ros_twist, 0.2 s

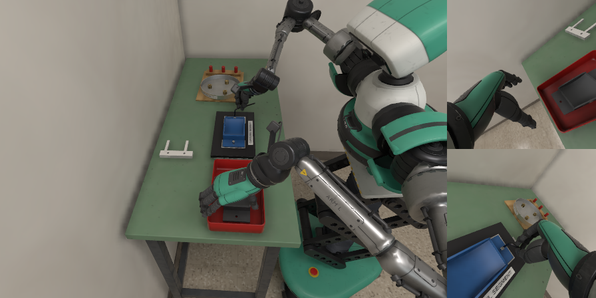R 448 -230 84, 9 -9 -99, 47 -88 12, 0, tips 14 38 124, 23 52 125, 5 53 125, -10 43 56, -22 42 51. L 464 279 168, 0 0 -100, -100 1 0, 96, tips 15 10 124, 21 -102 125, 4 -104 125, -12 -104 121, -28 -102 104. Base. Camera 448 622 695, 6 -70 -71, -100 -7 -2

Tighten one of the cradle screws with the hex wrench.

right_twist: {linear: {x: 0.041, y: -0.044, z: 0.010}, angular: {x: -0.02, y: -0.02, z: 2.08}}
right_gripper: {position: 0.000}
right_thumb: {thumb_x: 0.000, thumb_y: 0.000, thumb_z: 0.000}
right_index: {index_x: 0.000, index_y: 0.005, index_z: 0.001}
right_middle: {middle_x: 0.000, middle_y: 0.000, middle_z: 0.000}
right_ring: {ring_x: 0.000, ring_y: 0.000, ring_z: 0.000}
right_little: {little_x: 0.000, little_y: 0.000, little_z: 0.000}
left_twist: {linear: {x: 0.000, y: 0.000, z: 0.000}, angular: {x: 0.00, y: 0.00, z: 0.00}}
left_gripper: {position: 0.096}
left_thumb: {thumb_x: 0.000, thumb_y: 0.000, thumb_z: 0.000}
left_index: {index_x: 0.000, index_y: 0.000, index_z: 0.000}
left_middle: {middle_x: 0.000, middle_y: 0.000, middle_z: 0.000}
left_ring: {ring_x: 0.000, ring_y: 0.000, ring_z: 0.000}
left_little: {little_x: 0.000, little_y: 0.000, little_z: 0.000}
cmd_vel: {linear: {x: 0.000, y: 0.000}, angular: {z: 0.00}}
